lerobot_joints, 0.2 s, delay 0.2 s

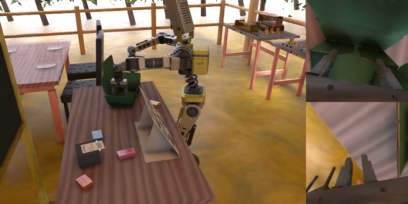R joints 87 51 -102 85 90 -75 34, 492 -301 98, 0 0 -100, -1 100 0, 20. L joints 93 25 -113 84 95 -68 -33, 492 117 89, 2 -1 -100, 100 -1 2, 78. Torso joints 460. Base. Camera -50 1798 906, 16 -88 -45, -99 -17 -2
{"right_j1.pos": 87.0, "right_j2.pos": 51.0, "right_j3.pos": -102.2, "right_j4.pos": 84.9, "right_j5.pos": 89.7, "right_j6.pos": -75.5, "right_j7.pos": 33.7, "right_grip.pos": 18, "left_j1.pos": 93.0, "left_j2.pos": 25.4, "left_j3.pos": -113.2, "left_j4.pos": 84.0, "left_j5.pos": 94.8, "left_j6.pos": -67.7, "left_j7.pos": -33.2, "left_grip.pos": 71, "t1.pos": 460.4, "forward.pos": 0.0, "left.pos": 0.0, "turn_left.pos": 0.0}

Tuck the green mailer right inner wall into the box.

{"right_j1.pos": 88.3, "right_j2.pos": 47.2, "right_j3.pos": -98.8, "right_j4.pos": 88.0, "right_j5.pos": 94.6, "right_j6.pos": -75.4, "right_j7.pos": 39.4, "right_grip.pos": 27, "left_j1.pos": 92.1, "left_j2.pos": 25.0, "left_j3.pos": -113.6, "left_j4.pos": 83.1, "left_j5.pos": 94.7, "left_j6.pos": -67.3, "left_j7.pos": -33.6, "left_grip.pos": 71, "t1.pos": 461.8, "forward.pos": 0.1, "left.pos": 0.0, "turn_left.pos": 0.0}
